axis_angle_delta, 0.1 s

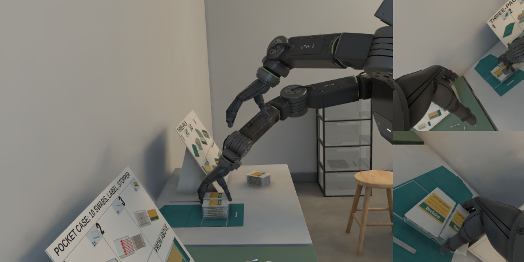R 656 17 33, -6 0 -100, 100 0 -6, 80, tips 14 -8 104, 17 86 105, 3 84 105, -11 83 102, -24 83 89. L 526 216 325, 0 0 -100, -100 0 0, 81, tips 13 10 103, 18 -89 104, 3 -90 105, -11 -90 102, -24 -88 86. Base. Camera 489 1341 532, 16 -97 -19, -99 -15 -7

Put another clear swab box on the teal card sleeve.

right position: -0.2 0.2 0.1; rotation: -0.02 0.03 1.00 2.5; gripper: 6.5; thumb: -0.1 1.9 0.3; index: 0.0 -0.9 0.2; middle: 0.0 -0.5 0.0; ring: 0.0 -0.1 0.0; little: 0.0 -0.1 0.1
left position: 0.0 0.0 0.0; rotation: 0.69 -0.64 0.32 0.1
